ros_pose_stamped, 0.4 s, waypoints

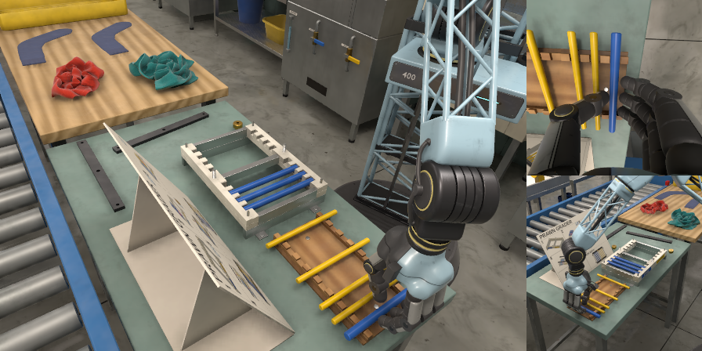R 757 163 810, -2 -5 -100, 34 94 -5, 16, tips 0 -20 176, 30 18 178, 0 19 178, -30 18 178. Base. Camera 1230 181 1415, -65 -43 -63, -59 81 5
pose: {position: {x: 0.7572, y: 0.1627, z: 0.8098}, orientation: {x: -0.172, y: -0.985, z: 0.026, w: 0.004}}
gripper: {position: 0.0157}
thumb: {thumb_x: 0.0000, thumb_y: -0.0204, thumb_z: 0.1760}
index: {index_x: 0.0303, index_y: 0.0185, index_z: 0.1780}
middle: {middle_x: 0.0000, middle_y: 0.0186, middle_z: 0.1782}
ring: {ring_x: -0.0303, ring_y: 0.0181, ring_z: 0.1783}
base: {forward: 0.0000, left: 0.0000, turn_left: 0.000}

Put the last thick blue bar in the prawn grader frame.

pose: {position: {x: 0.7572, y: 0.1627, z: 0.7978}, orientation: {x: -0.172, y: -0.985, z: 0.025, w: 0.006}}
gripper: {position: 0.0148}
thumb: {thumb_x: 0.0000, thumb_y: -0.0209, thumb_z: 0.1761}
index: {index_x: 0.0303, index_y: 0.0180, index_z: 0.1780}
middle: {middle_x: 0.0000, middle_y: 0.0181, middle_z: 0.1782}
ring: {ring_x: -0.0303, ring_y: 0.0186, ring_z: 0.1784}
